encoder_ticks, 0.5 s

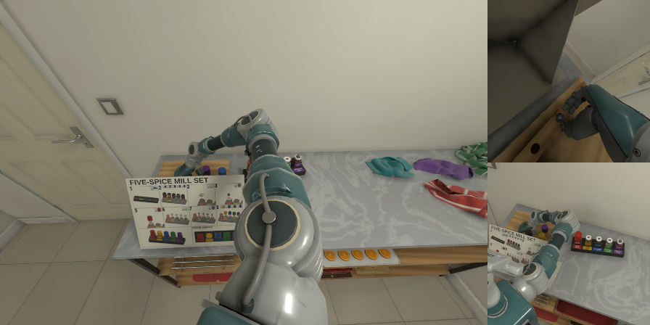R joints 70 71 -106 69 139 -35 -74, 511 -445 55, -2 -2 -100, 77 64 -3, 20, tips 15 30 124, 24 64 126, 6 65 125, -10 41 66, -21 39 60. Torso joints 846. Base. Head -70 45. Camera 81 -83 710, 24 -67 -71, -94 -34 0
2849,2857,837,2838,3632,1653,1207,20,15,30,124,24,64,126,6,65,125,-10,41,66,-21,39,60,846,0,0,2048,1252,2556

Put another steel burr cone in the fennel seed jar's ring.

2821,2844,850,2818,3653,1660,1182,20,15,30,124,23,65,126,6,65,125,-10,41,65,-21,39,60,846,0,0,2048,1252,2556
